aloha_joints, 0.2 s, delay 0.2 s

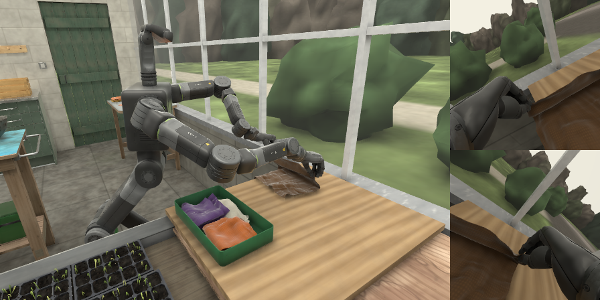R joints 63 36 -67 74 45 -36 27, 677 -184 856, 28 10 -96, 91 30 29, 0, tips 15 40 126, 21 53 126, 4 50 127, -12 47 121, -28 49 110. L joints 97 18 -125 99 -154 69 -44, 574 51 865, 37 -16 -91, -89 -35 -30, 0, tips 14 -43 124, 22 -50 126, 4 -50 126, -13 -47 121, -28 -49 109. Torso joints 283. Base. Camera 203 -1178 1379, 9 93 -36, 99 -11 -4
[1.698, 0.308, -2.175, 1.730, -2.687, 1.208, -0.761, 0.00, 0.014, -0.043, 0.124, 0.022, -0.050, 0.126, 0.004, -0.050, 0.126, -0.013, -0.047, 0.121, -0.028, -0.049, 0.109, 1.107, 0.624, -1.170, 1.286, 0.790, -0.637, 0.463, 0.00, 0.015, 0.040, 0.126, 0.021, 0.053, 0.126, 0.004, 0.050, 0.127, -0.012, 0.047, 0.121, -0.028, 0.049, 0.110, 0.283, 0.000, 0.000, 0.000]

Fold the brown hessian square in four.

[1.654, 0.224, -2.195, 1.768, -2.731, 1.413, -0.686, 0.00, 0.016, -0.054, 0.121, 0.021, -0.043, 0.123, 0.004, -0.047, 0.124, -0.013, -0.047, 0.121, -0.028, -0.049, 0.109, 0.977, 0.706, -1.103, 1.427, 0.604, -0.559, 0.593, 0.00, 0.016, 0.055, 0.121, 0.020, 0.046, 0.123, 0.005, 0.043, 0.123, -0.012, 0.047, 0.121, -0.028, 0.049, 0.110, 0.283, 0.000, 0.000, 0.001]
